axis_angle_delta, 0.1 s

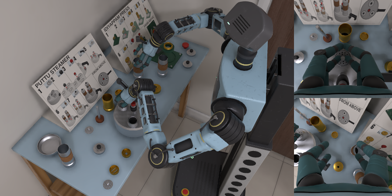R 510 -204 961, 54 16 -83, 28 -96 0, 65, tips 19 -41 131, 19 41 131, -19 41 131, -19 -41 131. L 539 12 895, 57 -15 -81, -27 -96 -1, 0, tips 19 7 130, 19 -6 130, -19 -12 132, -19 12 132. Base. Camera 186 820 2022, 16 -59 -79, -96 -26 0

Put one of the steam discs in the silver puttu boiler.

right position: 0.0 0.0 0.0; gripper: 6.5; thumb: 0.0 0.0 0.0; ring: 0.0 0.0 0.0
left position: 0.0 0.0 -0.1; thumb: 0.0 0.0 -0.1; index: 0.0 0.2 -0.1; middle: 0.0 0.8 -0.3; ring: 0.0 -0.6 -0.3
base: 0.0 0.0 0.0
